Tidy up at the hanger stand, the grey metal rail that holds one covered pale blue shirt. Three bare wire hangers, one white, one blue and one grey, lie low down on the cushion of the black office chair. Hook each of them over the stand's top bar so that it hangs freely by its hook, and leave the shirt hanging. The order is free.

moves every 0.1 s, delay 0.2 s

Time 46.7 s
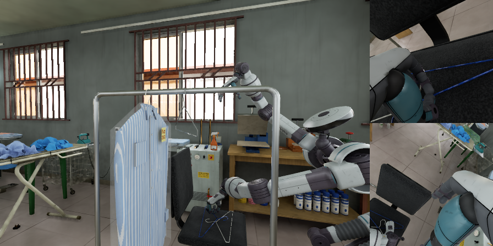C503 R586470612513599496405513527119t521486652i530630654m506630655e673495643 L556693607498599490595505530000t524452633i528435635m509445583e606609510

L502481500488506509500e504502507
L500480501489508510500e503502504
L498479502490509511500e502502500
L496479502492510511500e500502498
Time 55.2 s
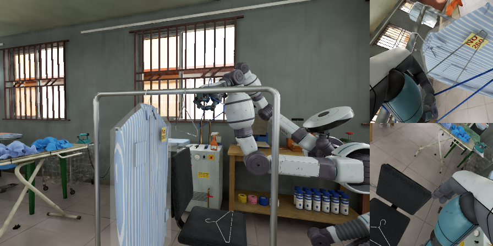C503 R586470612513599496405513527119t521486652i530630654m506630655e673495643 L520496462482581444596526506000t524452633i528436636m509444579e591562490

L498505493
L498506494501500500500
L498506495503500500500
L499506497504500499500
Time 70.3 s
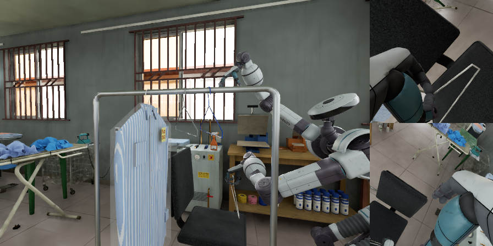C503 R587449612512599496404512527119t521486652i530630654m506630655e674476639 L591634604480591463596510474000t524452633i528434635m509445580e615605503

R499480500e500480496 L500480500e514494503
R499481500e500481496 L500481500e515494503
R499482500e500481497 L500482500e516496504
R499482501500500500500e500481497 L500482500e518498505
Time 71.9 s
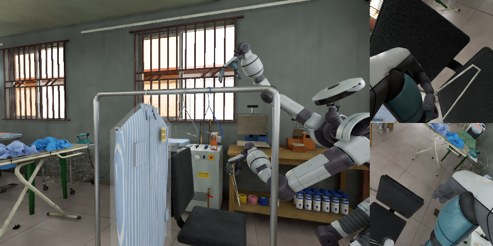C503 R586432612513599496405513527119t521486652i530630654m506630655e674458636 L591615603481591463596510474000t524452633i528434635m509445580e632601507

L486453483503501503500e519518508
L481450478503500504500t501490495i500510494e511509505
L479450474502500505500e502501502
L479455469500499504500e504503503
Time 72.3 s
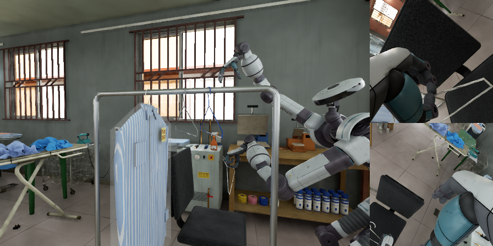C503 R586432612513599496405514527119t521486652i530630654m506630655e674458636 L586599599478592467595514474000t524451633i535437635m509445579e633602507

L480461464t504495498i496503498m500500502e509506506
L482468457496498501500t505491496i498508496m500500503e514510509
L482474452494498500500t505494497i498506497e516511511
L482479448492497498500t505497499i499504498m500501503e515509511
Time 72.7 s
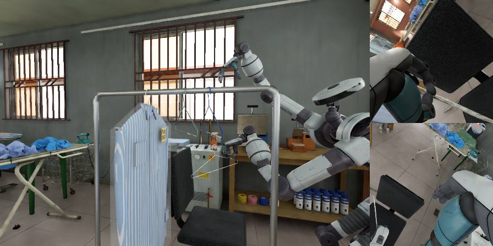C503 R586432612513599496405514527119t521486652i530630654m506630655e674458636 L577579585475592469595518475000t520449633i531436635m509445579e635604509

L482482445491497498500i498503498m500501503e511505509
L483482445491497498500m500501504e506502506
L483482445491497498500e501499503
L483481445491497498500e496495501
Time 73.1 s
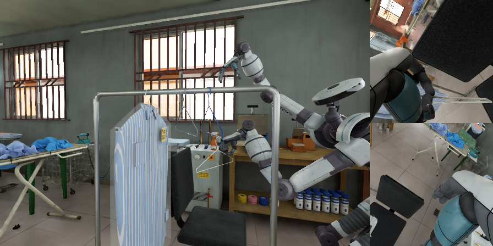C503 R586432612513599496405513527119t521486652i530630654m506630655e674458636 L569569563478589460596513476000t519450633i528436636m509446583e642608513

L483482445491497497500e492494497
L483482445492497497500e488492494
L482482445492497498500e485491490
L482482444491497498500e483490487
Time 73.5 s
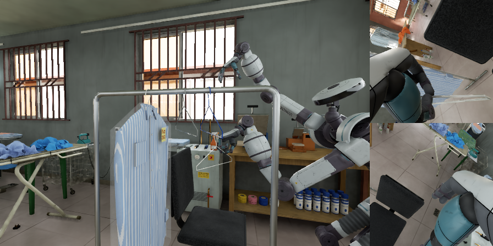C503 R586432612513599496405513527119t521486652i530630654m506630655e674458636 L562562539484585449598506479000t519450633i528435636m509446586e641606514

L483481444491497497500t505496498i501504497m500500501e481489484
L483482445492497497500e480489480
L483482445492497498500e479488476
L484482445492497498500
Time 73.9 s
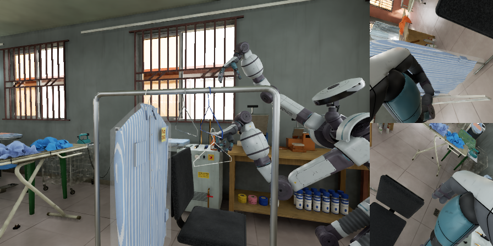C503 R586432612513599496405513527119t521486652i530630654m506630655e674458636 L555554514490579440599499483000t519450633i528435636m509446586e634602509

L485482447493498498500
L488482449495499500500
L492482451497500503500
L496482454499501506500
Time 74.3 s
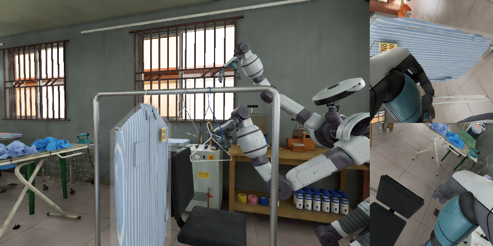C503 R586432612513599496405513527119t521486652i530630654m506630655e674458636 L547545487496572431599493487000t520450633i528435636m509446587e623597494

L499482457500502507500e494501471
L501482458501503508500e494501466
L501483458502503508500e496501469
L501483457502503508500
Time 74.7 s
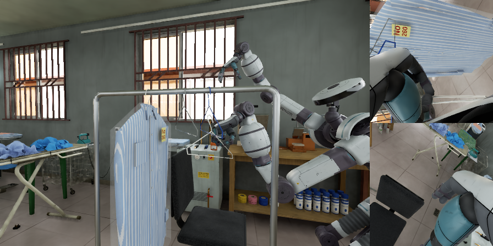C503 R586432612513599496405513527119t521486652i530630654m506630655e674458636 L545537467488571430599502485000t520450633i528435636m509446587e619596481

L502483459501503508500t504496499
L502485463501503508500
L501487469501502507500
L500491477500502505500
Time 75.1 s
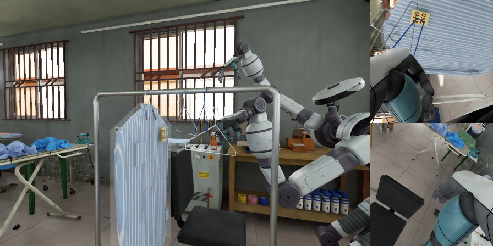C503 R586432612513599496405513527119t521486652i530630654m506630655e674458636 L545530449477571433597514481000t520450633i528435636m509446587e618596472

L500494486500501503500
L500497494
R500500501
L500500500
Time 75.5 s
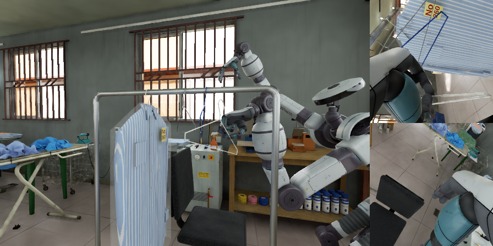C503 R586432612513599496405513527119t521486652i530630654m506630655e674458636 L544526440471570435596520479000t520450633i528435636m509446587e618596468

hold
hold
hold
hold
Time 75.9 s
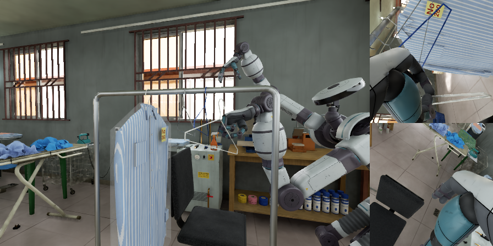C503 R586432612513599496405513527119t521486652i530630654m506630655e674458636 L544526440471570435596520479000t520450633i528435636m509446587e618596468

hold
hold
hold
hold
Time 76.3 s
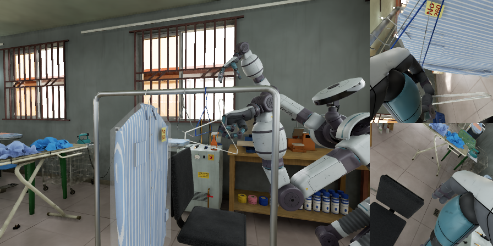C503 R586432612513599496405513527119t521486652i530630654m506630655e674458636 L544526440471570435596520479000t520450633i528435636m509446587e618596468

hold
hold
L501500501501498500500
L501499502501495500500
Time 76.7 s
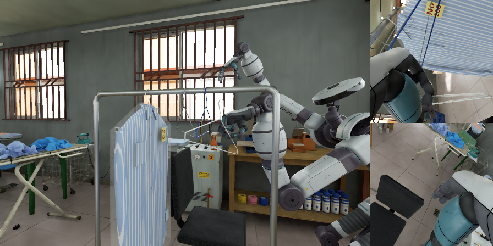C503 R586432612513599496405513527119t521486652i530630654m506630655e674458636 L544526440471570435596520479000t520450633i528435636m509446587e618596468

L502498504502492500500
L503498505504488500500
L504497506505485500500
L504497506505483499500
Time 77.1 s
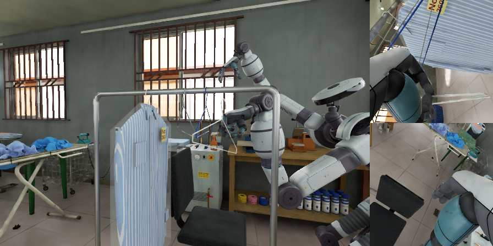C503 R586432612513599496405513527119t521486652i530630654m506630655e674458636 L545526441477572435597521488000t520450633i528435636m509446587e617595469

L504497506504484499500
L504498505504486500500
L503498503503490500500
L502499502501493499500
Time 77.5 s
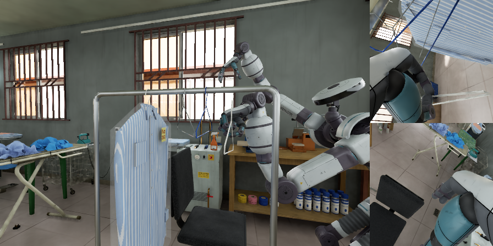C503 R586432612513599496405513527119t521486652i530630654m506630655e674458636 L548525444493577436597520513000t520450633i528435636m509446587e615590474

hold
hold
hold
L499497499
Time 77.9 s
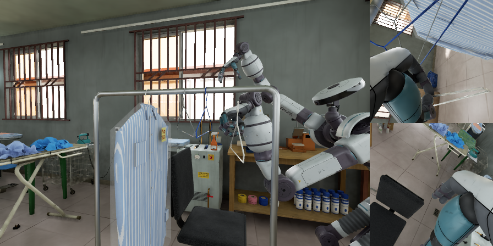C503 R586432612513599496405513527119t521486652i530630654m506630655e674458636 L549524445499578438596519522000t521450634i528435636m509446587e614588475

L499493497499501500500
L499488496498501499500
L499483495497501499500
L499478496497501499500t502495498i501505497
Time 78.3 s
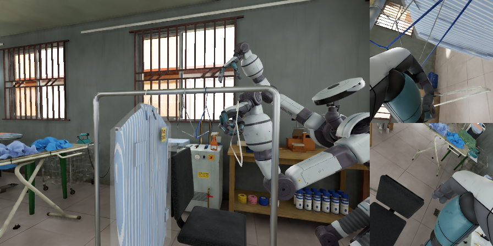C503 R586432612513599496405513527119t521486652i530630654m506630655e674458636 L548522444499577437596519521000t521451634i528435636m509446587e613587475

L500475498498501499500m500500499
L500473501498501500500t501494497i501506496
L501472503
L501473503
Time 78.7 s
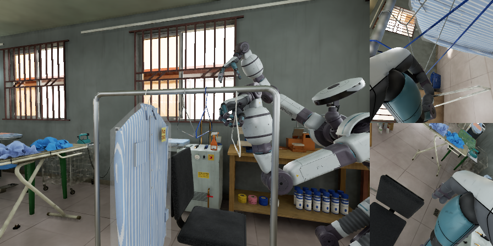C503 R586432612513599496405513527119t521486652i530630654m506630655e674458636 L548513442499575434597518519000t521451634i528435636m509446586e609580473

L501475503t502493496i502508495m500499498
L502477505e492479509
L503481508t502492496i502509495e495483514
L503488511e498489515
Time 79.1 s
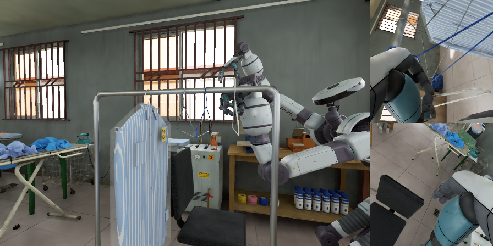C503 R586432612513599496405513527119t521486652i530630654m506630655e674458636 L549501444499575434596519519000t521450633i529435636m509445585e605570474

L503493512t501491495m500500498e500494514
L503499511e501499513
L503502511t502489495i499508495m500500498e502501511
L503504510t506490495e502502508
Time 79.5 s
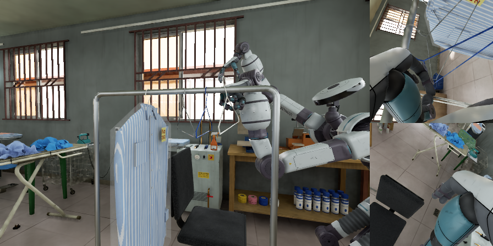C503 R586432612513599496405513527119t521486652i530630654m506630655e674458636 L550496448498575434596519519000t520450633i530437635m509445583e603565480

L503504509t506493497i500506497e503503508
L502506508t507495498i501503498m500500501
L501506507t506495498m500500503
L501507505500500499500m500501504
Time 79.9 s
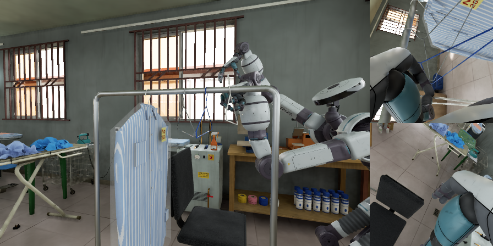C503 R586432612513599496405513527119t521486652i530630654m506630655e674458636 L551498453498575434596519519000t519450634i528437635m509445582e605566485

L501507505501500499500
L502508505t505494497i500504497e503505508
L502508505502499500500e504506511
L502507505504500499500t506493497i501505497m500500499e504502516
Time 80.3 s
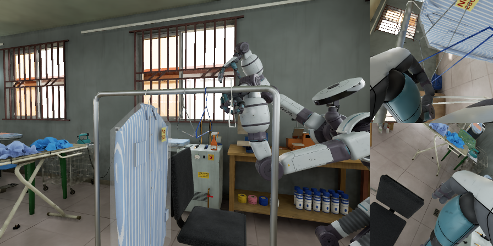C503 R586432612513599496405514527119t521486652i530630654m506630655e674458636 L552501455499575434597518519000t519450634i528437635m509446586e606568486

L501506506505500498500e503497518
L502506506506500498500t506492496i502507496e504496521
L502505505506500498500e504495521
L501503504505500499500t505491495i501508495m500499498e503495517
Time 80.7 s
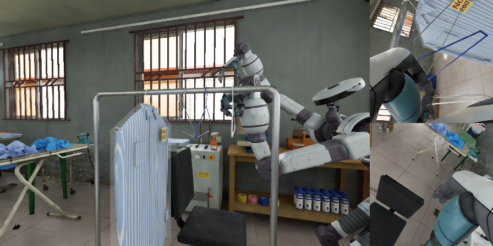C503 R586432612513599496405513527119t521486652i530630654m506630655e674458636 L553504458501579439597515520000t520450634i529436635m509446585e607569493

L500502503503500499500t504492496i499506496e502497511
L500501502t504495498i499503498m500500499
Lm500500502
hold
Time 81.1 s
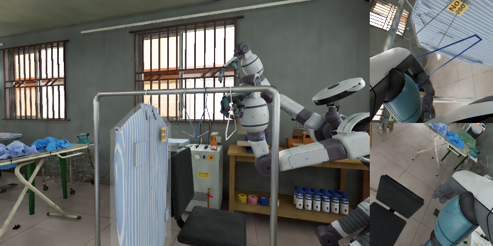C503 R586432612513599496405513527119t521486652i530630654m506630655e674458636 L553506459502583444597512521000t520450634i528436635m509445583e609567500

Lm500500503
Lt503496498i500503498
Lt501499499i500501499m500500499
Lt500501500i500499500
hold
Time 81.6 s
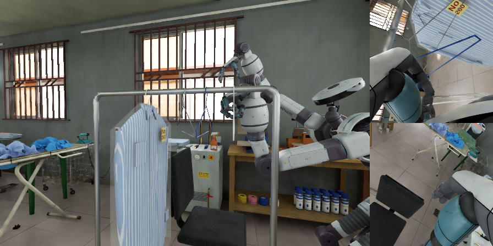C503 R586432612513599496405513527119t521486652i530630654m506630655e674458636 L553506460502583444597512521000t519450634i528436635m509445586e609567500

Lt500501500
Lt500502500i500499500
Lt500504500i499496500
Lt502507500i499491500m500500502
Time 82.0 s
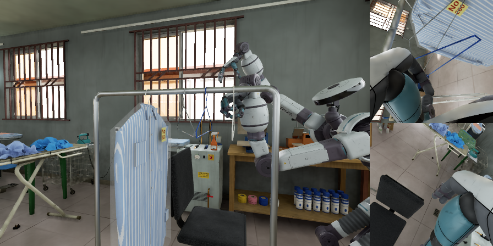C503 R586432612513599496405513527119t521486652i530630654m506630655e674458636 L553506460502583444597512521000t519451634i528435636m509445585e609567500

Lt503508500i499489500m500500505
Lt504509500i499490500m500500506
Lt502505500m500500505
Lt501502500
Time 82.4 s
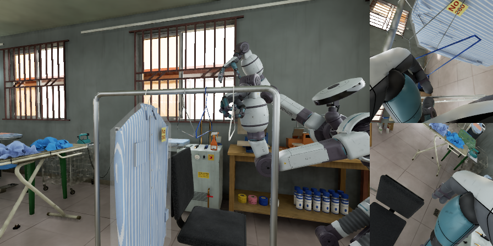C503 R586432612513599496405513527119t521486652i530630654m506630655e674458636 L553506460502583444597512521004t522459634i527425635m509445588e609567500

Lt501500500m500500502
hold
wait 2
L500498500501500501500t500503500i499497500
L500495502501500502500t500506500i499493500
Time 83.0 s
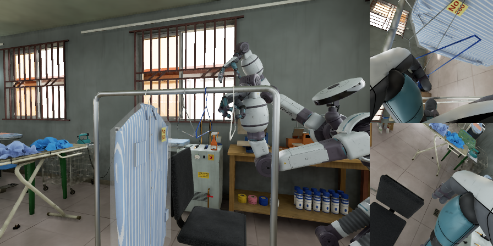C503 R586432612513599496405513527119t521486652i530630654m506630655e674458636 L553506460502583444597512521009t524463634i526421635m509445593e609567500

L501491504501500503500t500510502i499491500
L502488507501500505500t500510501i499490499e498494500
L505486512502500507500t498511505i498490505e499496502
L509488518503500508500t496511510i497491510e502499507
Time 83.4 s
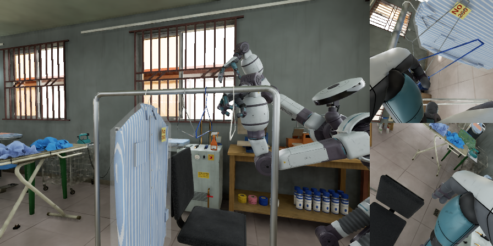C503 R586432612513599496405513527119t521486652i530630654m506630655e674458636 L553503461499584445597515521021t524470635i525413635m509445593e609566501

L515491526503500510500t497511514i497489515e506504513
L519495533503500511500t500508513i499493513e509510516
L522498538504500512500t503510508i500490508e511514517
L523499539504500512500t503509504i500492503e513515517
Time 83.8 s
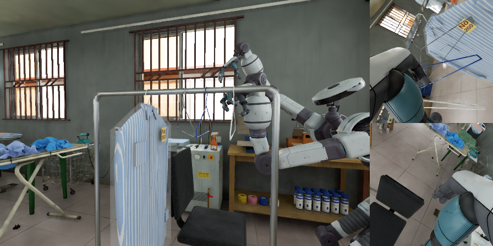C503 R586432612513599496405514527119t521486652i530630654m506630655e674458636 L558499470487585449594527522043t520485647i522398649m509445593e610565504

L522496537504499512500i500494501e512511516
L520492535503500510500e509505516
L516484530502500507500t499502500i500499500e505493518
L512476525502500505500t498501500e502482519
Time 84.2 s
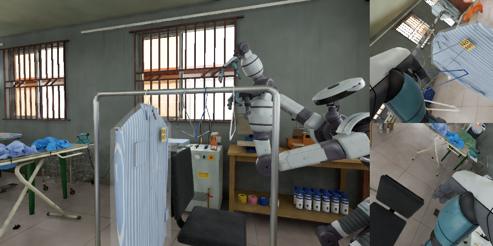C503 R586432612513599496405514527119t521486652i530630654m506630655e674458636 L567497487471584454587543524057t524494654i522389655m509445593e615571511

L508471518e499474518
L505471511501500501500e498472516
L502477506e498477512
L501485504e499485507
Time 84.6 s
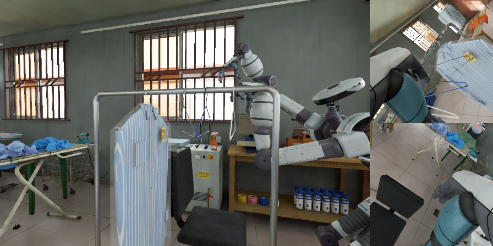C503 R586432612513599496405513527119t521486652i530630654m506630655e674458636 L572485497466583456584548525058t522496653i522389655m509445593e616562521

L500493502e499493502
Le500498501
hold
hold
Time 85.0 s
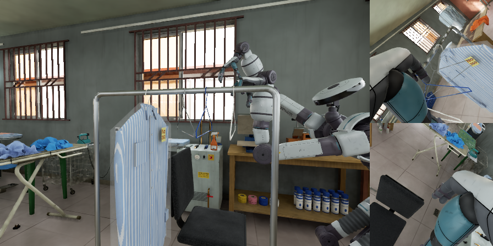C503 R586432612513599496405513527119t521486652i530630654m506630655e674458636 L572481498466583456584548525058t522496653i522389654m509445593e616558522

hold
hold
hold
hold
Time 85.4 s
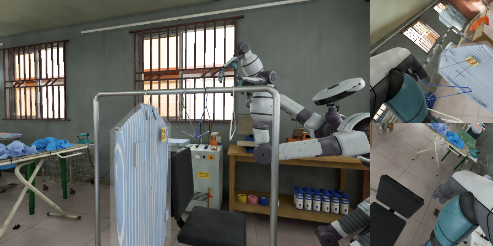C503 R586432612513599496405513527119t521486652i530630654m506630655e674458636 L572481498466583456584548525058t522496653i522389654m509445593e616558523

hold
hold
hold
hold
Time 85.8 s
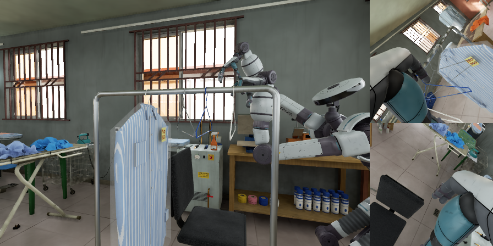C503 R586432612513599496405513527119t521486652i530630654m506630655e674458636 L572481498466583456584548525058t522496653i522389654m509445593e616558523

done
